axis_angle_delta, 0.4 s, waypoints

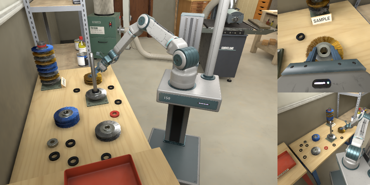R -105 -685 68, 33 -69 -64, -90 -43 0, 47. Base. Camera 1102 27 730, -82 -23 -52, -28 96 1

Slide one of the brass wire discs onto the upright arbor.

position: 0.6 0.1 1.0; rotation: 0.02 -0.01 1.00 0.5; gripper: 3.7
base: 0.0 0.0 0.0
